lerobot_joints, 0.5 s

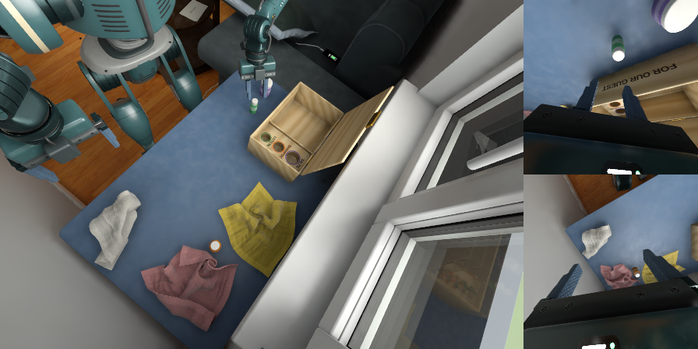R joints -25 127 38 115 -57 83 -137, 379 -278 1096, 0 0 -100, 0 100 0, 110. L joints 89 73 -111 141 54 -65 48, 348 231 879, 34 -11 -93, 46 89 6, 44. Torso joints 382. Base. Camera 690 -195 1576, -15 33 -93, 64 75 17
{"right_j1.pos": -25.0, "right_j2.pos": 127.1, "right_j3.pos": 38.5, "right_j4.pos": 114.7, "right_j5.pos": -56.6, "right_j6.pos": 83.1, "right_j7.pos": -137.1, "right_grip.pos": 100, "left_j1.pos": 88.9, "left_j2.pos": 72.8, "left_j3.pos": -110.8, "left_j4.pos": 140.6, "left_j5.pos": 54.2, "left_j6.pos": -64.6, "left_j7.pos": 48.3, "left_grip.pos": 40, "t1.pos": 382.5, "forward.pos": 0.0, "left.pos": 0.0, "turn_left.pos": 0.0}

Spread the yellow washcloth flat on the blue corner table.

{"right_j1.pos": -24.9, "right_j2.pos": 127.1, "right_j3.pos": 38.5, "right_j4.pos": 114.7, "right_j5.pos": -56.6, "right_j6.pos": 83.1, "right_j7.pos": -137.1, "right_grip.pos": 100, "left_j1.pos": 95.8, "left_j2.pos": 55.7, "left_j3.pos": -105.0, "left_j4.pos": 128.6, "left_j5.pos": 76.6, "left_j6.pos": -73.1, "left_j7.pos": 31.9, "left_grip.pos": 36, "t1.pos": 382.5, "forward.pos": 0.1, "left.pos": 0.0, "turn_left.pos": 0.0}
